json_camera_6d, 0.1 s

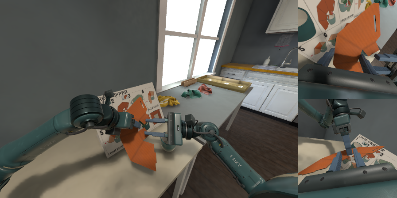R -3 106 379, -99 -3 12, 8 -92 38, 36. L -84 109 411, 28 39 88, 96 -4 -29, 77. Base. Camera 1284, 0 -89 -46
{"right": {"position": [-0.003, 0.106, 0.379], "rotation": [-0.094, -0.388, -0.917, 0.077, -0.921, 0.382], "gripper": 0.036}, "left": {"position": [-0.084, 0.109, 0.411], "rotation": [0.078, -0.919, 0.386, 0.957, -0.040, -0.288], "gripper": 0.077}, "base": [0.000, 0.000, 0.000]}

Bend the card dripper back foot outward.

{"right": {"position": [-0.001, 0.104, 0.383], "rotation": [-0.094, -0.389, -0.917, 0.077, -0.921, 0.382], "gripper": 0.036}, "left": {"position": [-0.083, 0.109, 0.412], "rotation": [0.078, -0.919, 0.387, 0.957, -0.040, -0.288], "gripper": 0.071}, "base": [0.000, 0.000, 0.000]}
